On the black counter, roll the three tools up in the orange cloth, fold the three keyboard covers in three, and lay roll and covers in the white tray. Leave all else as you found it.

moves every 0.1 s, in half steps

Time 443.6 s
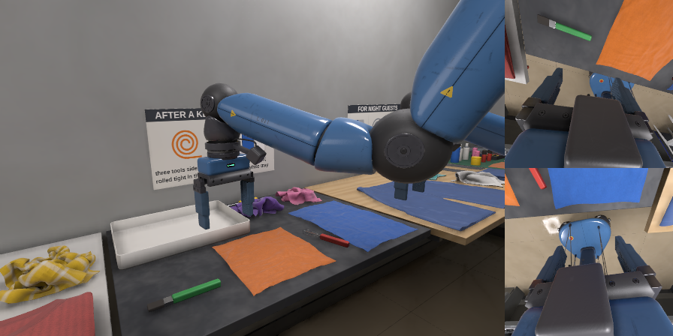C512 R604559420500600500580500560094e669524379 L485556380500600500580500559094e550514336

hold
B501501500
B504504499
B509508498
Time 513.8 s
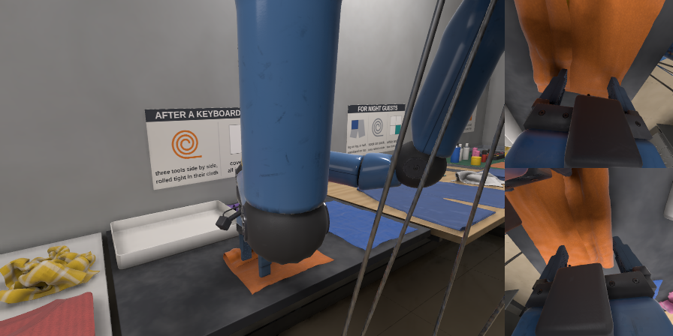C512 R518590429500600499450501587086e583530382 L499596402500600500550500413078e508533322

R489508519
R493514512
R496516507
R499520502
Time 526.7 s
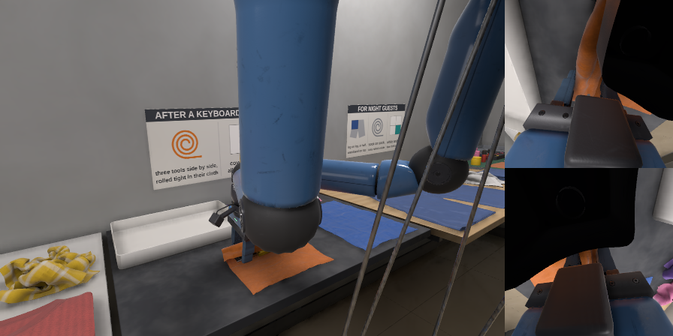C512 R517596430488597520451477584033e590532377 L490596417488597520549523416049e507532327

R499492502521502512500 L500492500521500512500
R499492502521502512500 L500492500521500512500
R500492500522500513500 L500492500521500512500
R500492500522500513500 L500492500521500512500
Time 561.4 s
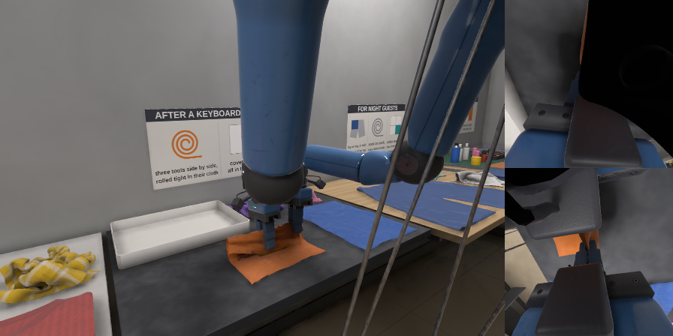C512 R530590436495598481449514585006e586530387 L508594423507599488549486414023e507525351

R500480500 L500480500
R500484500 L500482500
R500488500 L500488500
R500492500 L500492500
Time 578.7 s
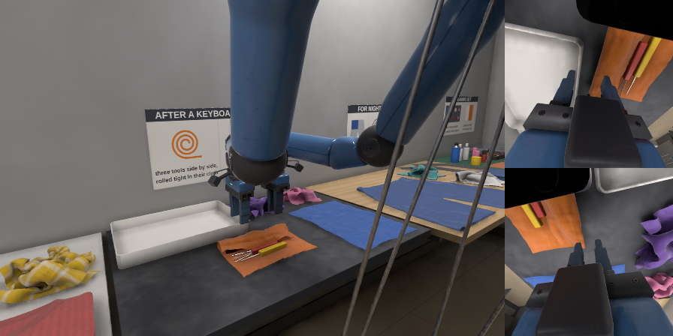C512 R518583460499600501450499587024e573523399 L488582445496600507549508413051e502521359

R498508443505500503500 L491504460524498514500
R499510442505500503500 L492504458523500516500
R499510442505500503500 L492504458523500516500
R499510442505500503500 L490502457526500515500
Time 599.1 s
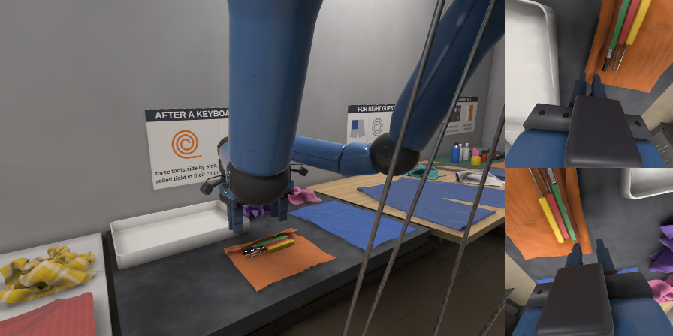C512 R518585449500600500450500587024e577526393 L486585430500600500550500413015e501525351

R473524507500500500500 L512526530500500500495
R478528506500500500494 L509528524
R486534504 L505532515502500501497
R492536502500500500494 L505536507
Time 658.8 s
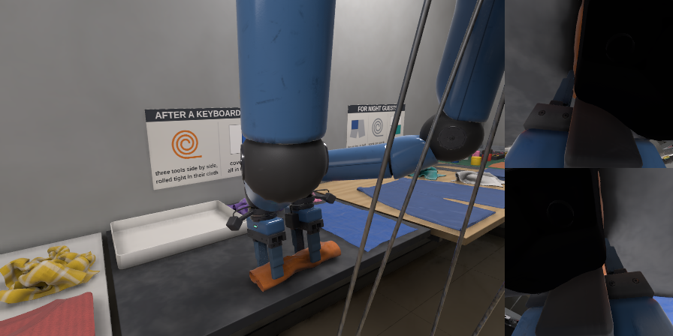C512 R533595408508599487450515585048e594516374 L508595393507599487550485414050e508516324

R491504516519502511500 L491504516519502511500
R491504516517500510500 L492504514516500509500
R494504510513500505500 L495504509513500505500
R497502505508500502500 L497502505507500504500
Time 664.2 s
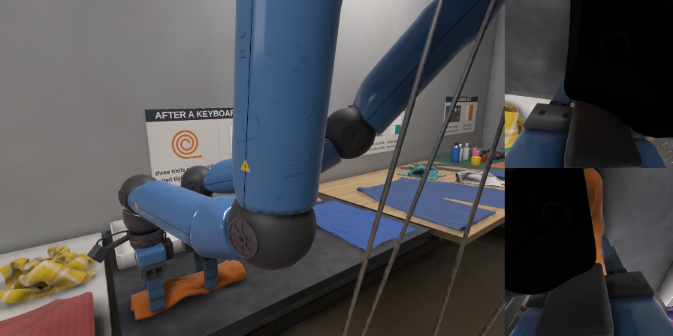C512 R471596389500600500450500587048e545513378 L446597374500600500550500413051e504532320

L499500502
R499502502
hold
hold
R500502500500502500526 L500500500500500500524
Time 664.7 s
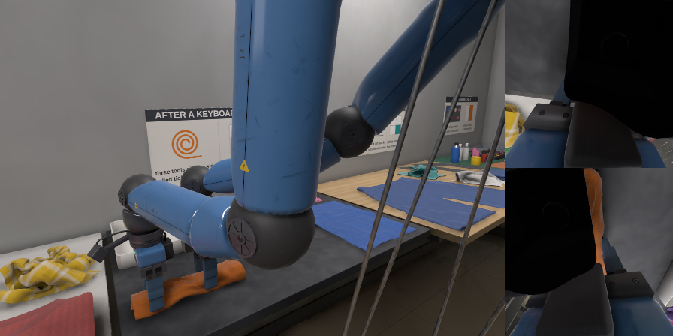C512 R470596389500600500450500587048e545512378 L445597374500600500550500413051e503532320

hold
hold
hold
hold
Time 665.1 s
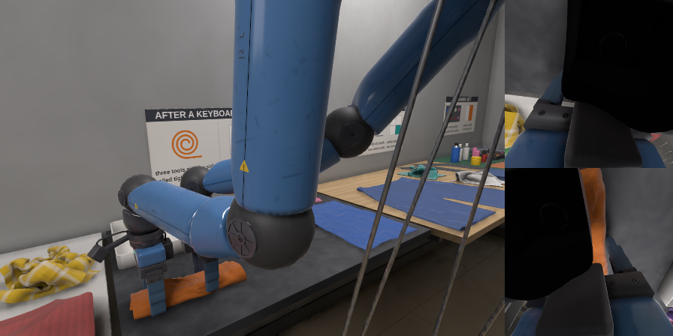C512 R470597389500600500451500587073e545512378 L445597374500600500550500413075e504532320

hold
hold
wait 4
R500496500 L500496500
R500490500 L500490500
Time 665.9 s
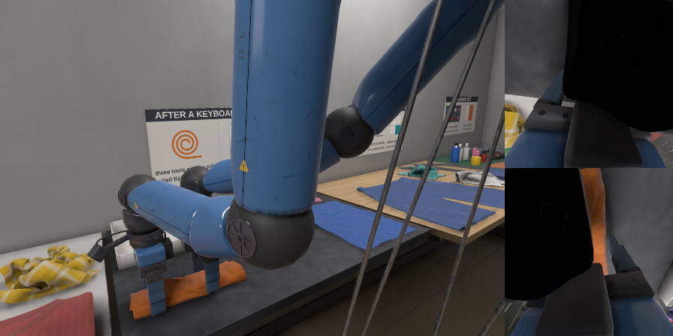C512 R470596389500600500451500587074e545513378 L445596374500600500550500413075e503532320

R502480501 L501480498
R502472501 L501472498
R504464500 L503464499
R509460501500500500497 L506462501500500500497
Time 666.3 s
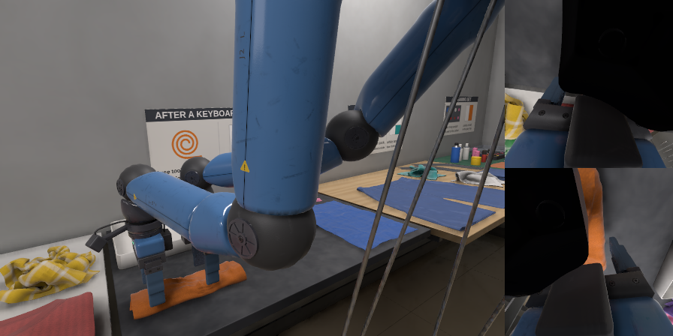C512 R471590389500600500451500587074e548515378 L445590374500600500550500413075e504532319

R520466505 L519466504500500500497
R539474509500500500497 L532472505
R557482513 L547480507
R573488514500500500497 L561488510500500500497
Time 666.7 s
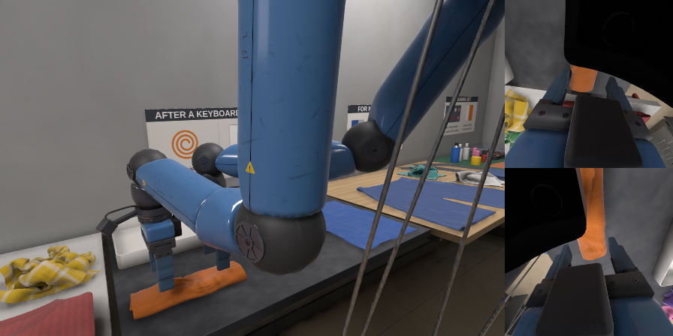C512 R479584391500600500451500587071e557521377 L452584375500600500550500413072e507533317

R582492518 L568492510
R584494519500500500497 L568492510501500498497
R584496519 L567494511
R584496519501500498497 L567494511498500499497
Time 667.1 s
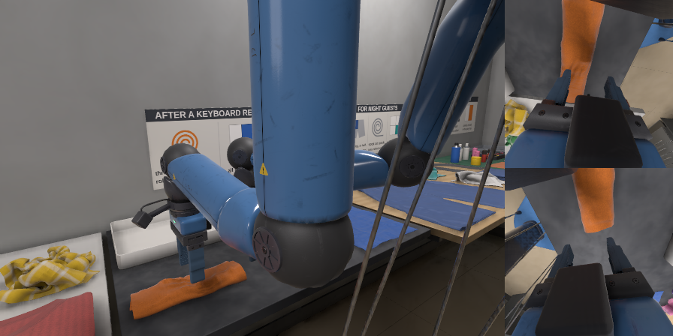C512 R497582395499600500451499587065e575528376 L467583378500600501550501413065e511532311

R582496518 L567494511
R581496519499500497497 L569496512501500498497
R582498522 L569498512
R584500523500500500497 L568498514500500500497
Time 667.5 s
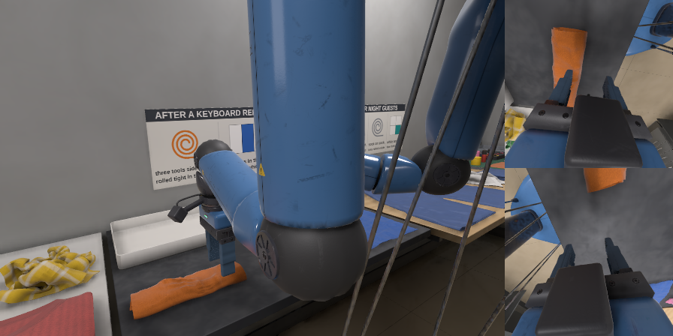C512 R515582400500600500451500587059e590532373 L483582380500600500550500413059e512532307

R583500525 L569500517
R581502524501500498497 L568500519501500498497
R581502524 L566500518
R583500525500500500497 L566500518501500498497
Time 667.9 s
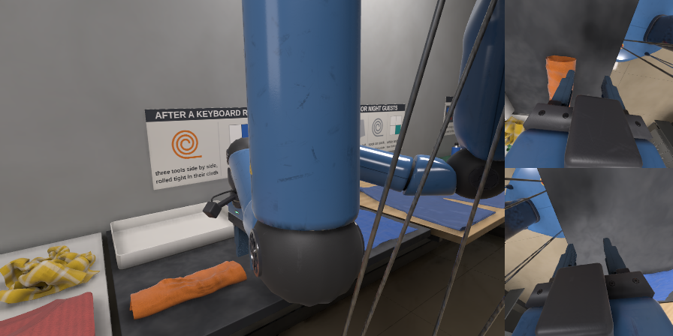C512 R534582405500600500451500587053e604533368 L498582384500600500550500413053e510532306

R583500525 L569500517
R581502524501500498497 L569500517500500500497
R580502526 L568500519
R582500527501500498497 L568500519499500497497
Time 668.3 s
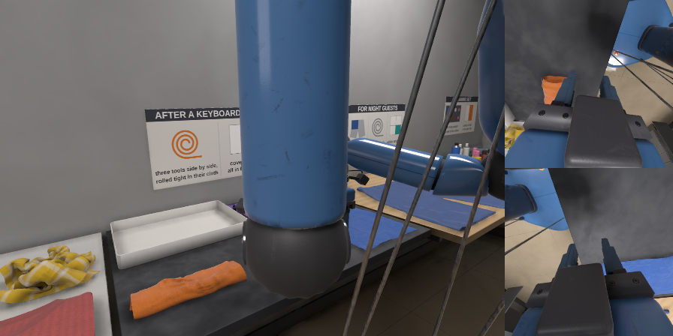C512 R552582411500600500451500587047e613531360 L513582388499600500550501413047e508532309

R583500525 L566500518
R581502524500500500497 L565500515501500498497
R573502522 L561500515
R561500519501500498497 L552500514500500500497
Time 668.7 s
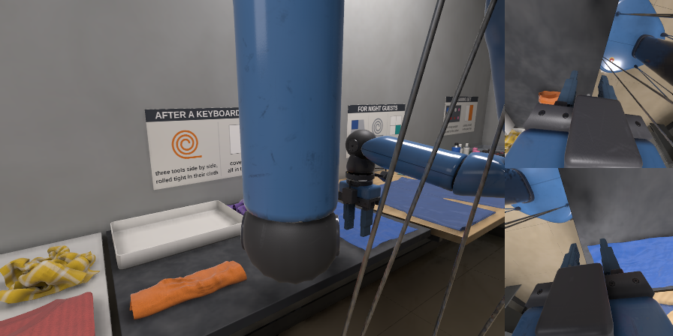C512 R570582416499600500451500587041e615530350 L528582392500600500550500413041e508533314

R543500513 L536498509
R527500509501500498497 L520498505500500500497
R511500504 L508500502
R502500501501500498497 L502500501499500497497
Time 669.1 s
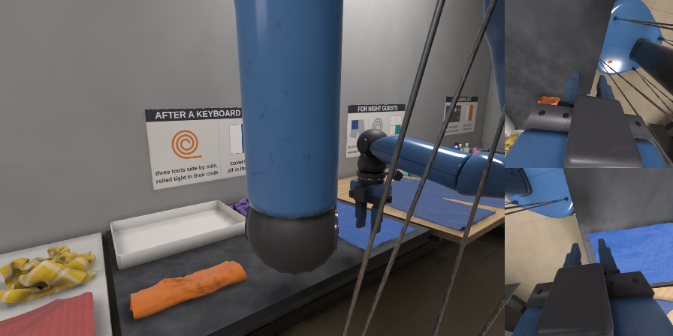C512 R576582418500600500450500587035e613529347 L533582393499600500550501413035e509533317

hold
L500500500500500500500
hold
B500499500
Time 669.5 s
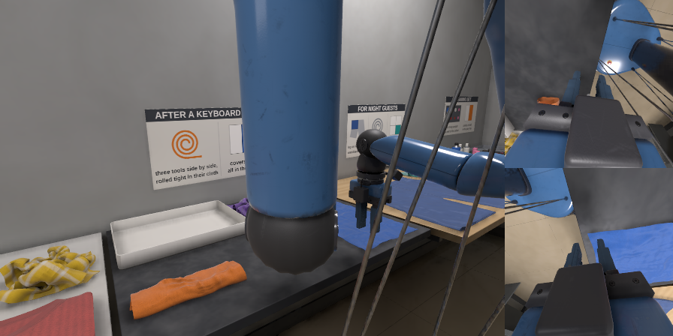C512 R576582418500600500451500587032e613529347 L533582393500600500550500414032e509533318

B502493500
R500498500500500500497 L500500500500500500497 B505482500
B509469499
R508504507499500502500 B512457499
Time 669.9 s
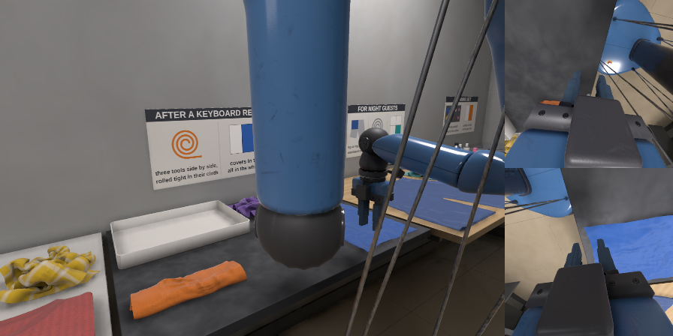C512 R581581422501600501451500587032e619529353 L537582398501600501550500413032e514533323

B514449499
B515443499
R502500501 B516442499
L499498497 B516444499
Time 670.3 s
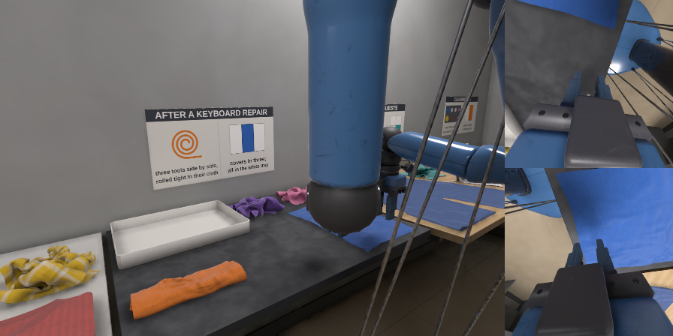C512 R600582442500600500451500587029e636529371 L557582417500600500550500413029e532533341

B515449499
B512455500
B509465500
B506476499
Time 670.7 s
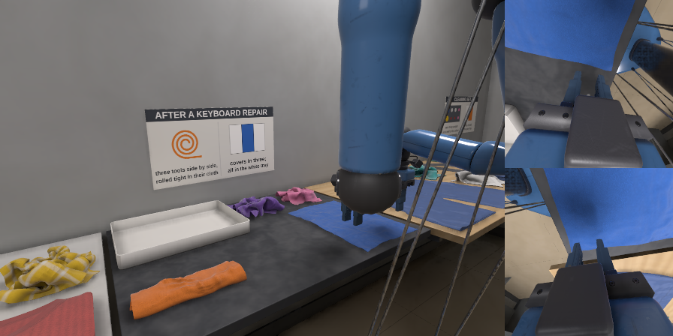C512 R615582457500600500451500587029e651529386 L572582433500600500550500413029e547533356

B503489499
hold
hold
hold
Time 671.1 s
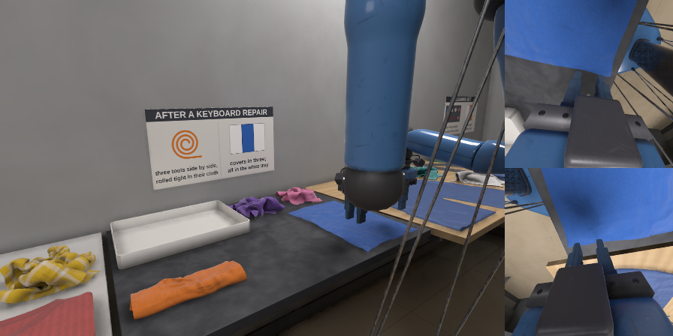C512 R617582458500600500451500587029e653529387 L574582434500600500550500413029e549533358

hold
hold
hold
hold
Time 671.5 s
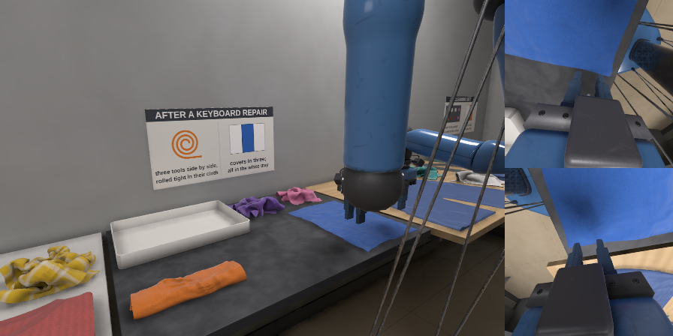C512 R617582459500600500451500587029e653529387 L574582434500600500550500413029e549533358

hold
hold
hold
R500506500e500506500 L500506500e500506500
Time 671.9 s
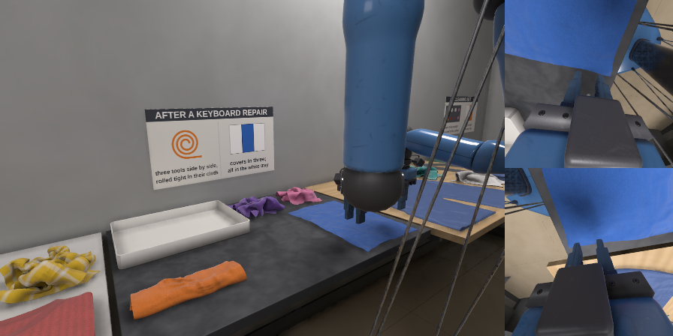C512 R617582458500600500451500587029e653529387 L573582434500600500550500413029e549533358

R502518501e500518500 L502518501e500518500
R502528501e500528500 L502528501e500528500
R500524500e500528500 L500524500e500528500
R498512499 L500512500
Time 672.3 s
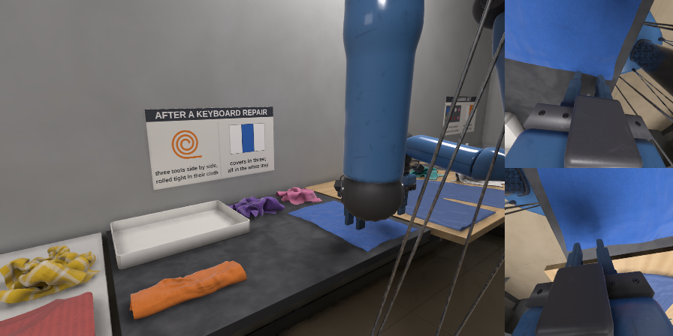C512 R617587459500600500451500587029e653534387 L574587434500600500550500413029e549538358

hold
hold
L500500500
hold
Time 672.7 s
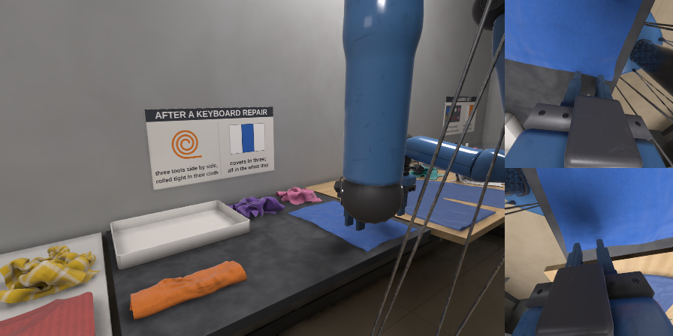C512 R617587458500600500451500587029e653534387 L574587434500600500550500413029e549538359

hold
R505504496 L503504495
R510510487 L508510486
R519520476 L517520475
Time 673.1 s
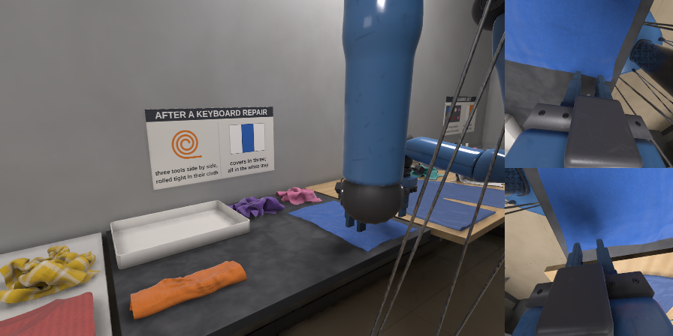C512 R618589457500600500451500587029e654534386 L574588433500600500550500413029e549538357

R525528468500498500500 L522528466
R526530467 L522532466
R522528471 L519528472
R513522482 L510524483
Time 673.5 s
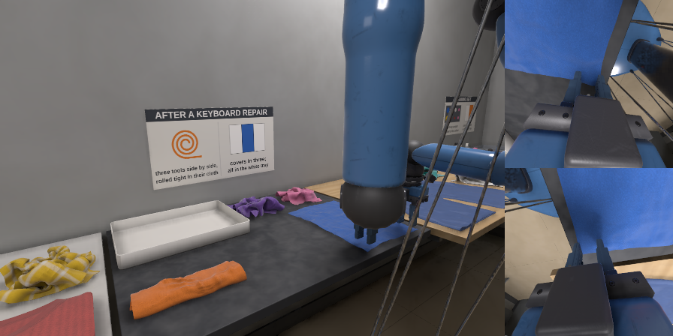C512 R623595450500600500450500587029e656531378 L579595426500600500550500413029e547538353

R506518494 L504520493
R502516501 L501516498
R500514500 L500512500
R500510500 L500510500
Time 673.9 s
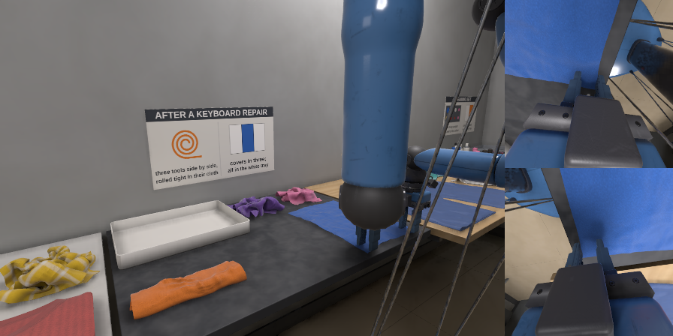C512 R624599450500600500450500587029e657531377 L580599425500600500550500413029e547538352

R500506500 L500506500
L500504500
R500504500
hold
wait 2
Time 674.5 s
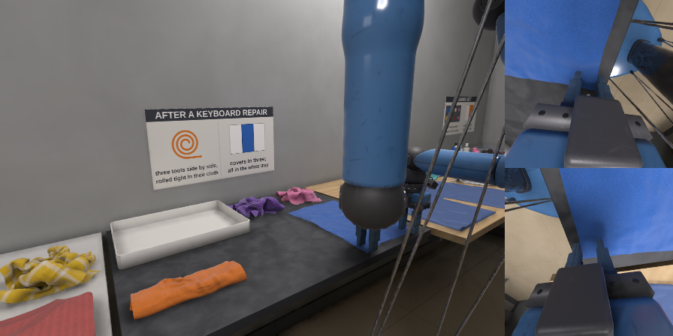C512 R624599450500600500450500587029e656531378 L580599425500600500550500413029e547538352

R499504502499500502494 L499504502500500500494
hold
R498504503 L498504503
hold
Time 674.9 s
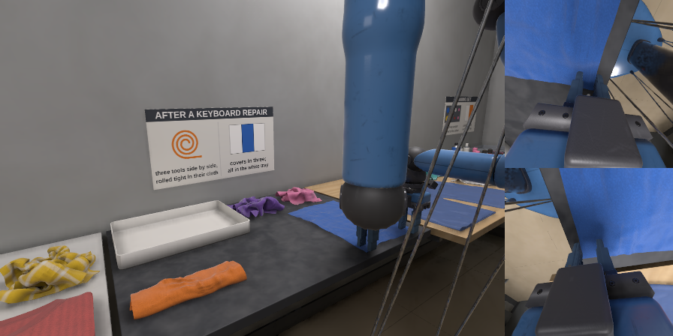C512 R624599450500600500450500587027e656531378 L580599425500600500550500413024e547538353

R498504503 L498504503500500500494
R498504503500500500494 L497504505
R497504505 L497504505500500500494
R498504503500500500494
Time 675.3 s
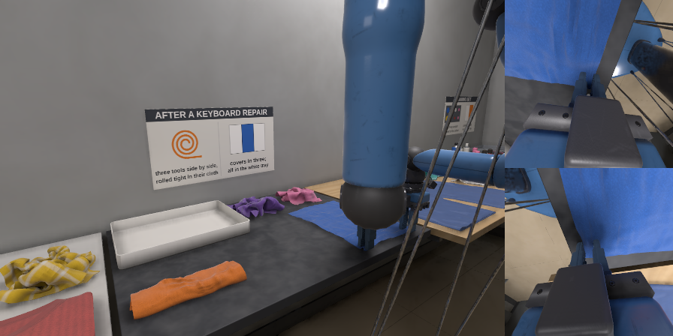C512 R623599451500600500450500587013e656531378 L579599426500600500550500413013e547538353

R498504503 L498504503500500500496
R497506505500500500496 L497504505
L497504505499500502497
R497504505500500500497
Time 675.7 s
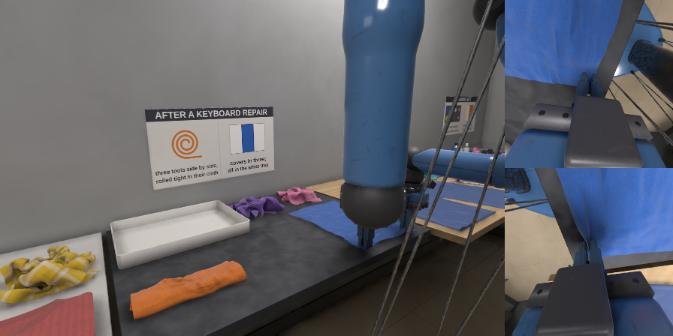C512 R623599451500600500450500587006e656531379 L579599427500600500550500413007e547538354

L496504502
R498504503 L496504502
L498504503500500500497
L498504503500500500504
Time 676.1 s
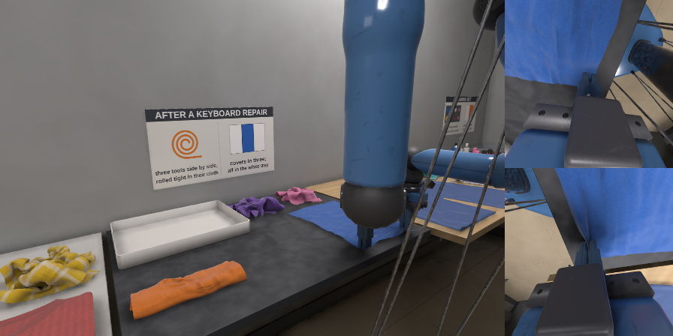C512 R623599452500600500450500587006e656531379 L579599427500600500550500413003e547538354

L497504501500500500508
R501504503500500500497 L498506499500500500497
hold
hold
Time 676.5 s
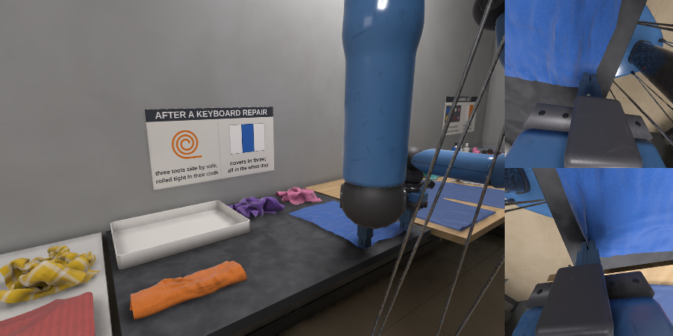C512 R623599452500600500450500587002e656531379 L579599427500600501550500413002e547538354

R499504502500500500504 L498506499500500500504
hold
hold
hold
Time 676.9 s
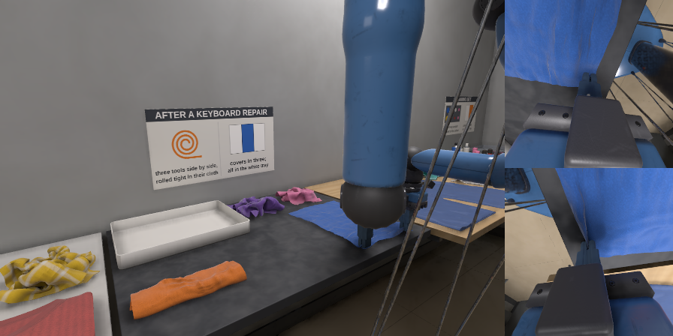C512 R623599452500600500450500587002e656531380 L579599427500600501550501413002e547538354

hold
L498506499497500501500
hold
hold
R501498503 L497498501
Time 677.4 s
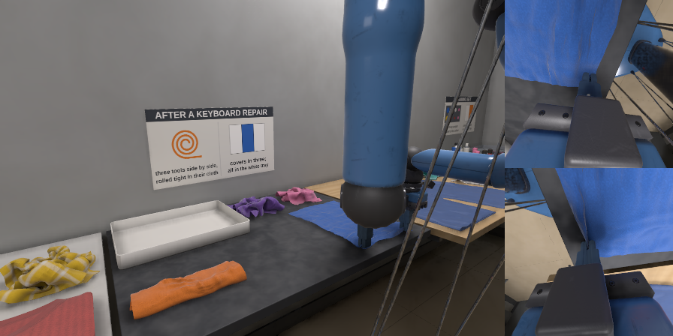C512 R623599452500600500450500587002e656531380 L579599427500600500550500413002e547538354

R500490504 L496490502
R498476508 L494476506
R497464512 L492464509
R495460516 L492462514
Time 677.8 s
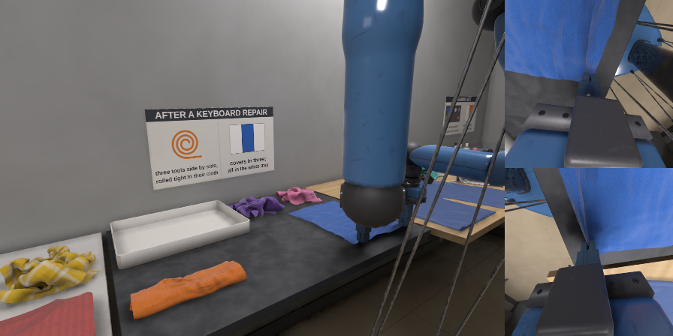C512 R622594453499600500450500587002e655532380 L578594429500600500550500413002e548538355

R491460520 L490462517
R488464525 L485466521
R485468530 L482468527
R483472534 L482474531
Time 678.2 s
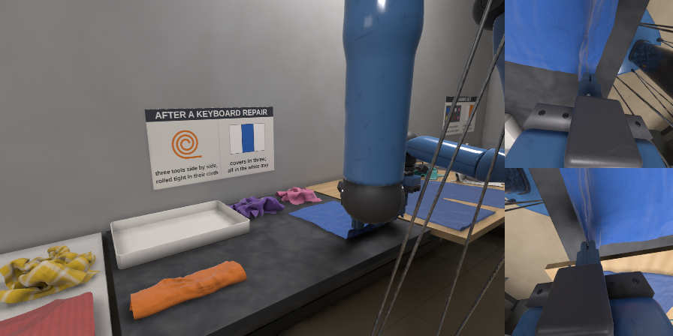C512 R619587458499600500450499587002e653534386 L575586434500600500550500413002e549538359

R482476536 L480478535
R481480537 L477482535
R480484539 L476486537
R479488541 L476490537
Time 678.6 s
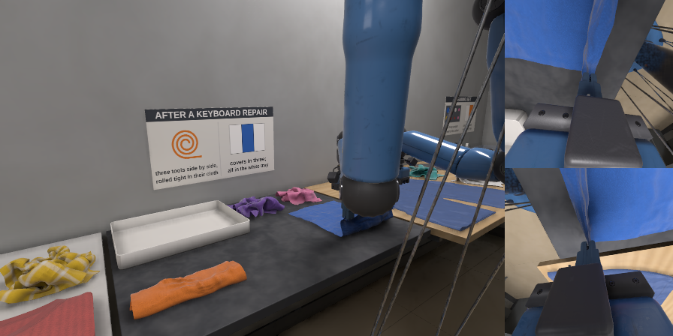C512 R615583465500600500450500587002e649536395 L571582441500600500550500413002e551537366

R479492541 L476494537
R479498541 L475500539
R479502541 L476504537
R479506541 L476510537
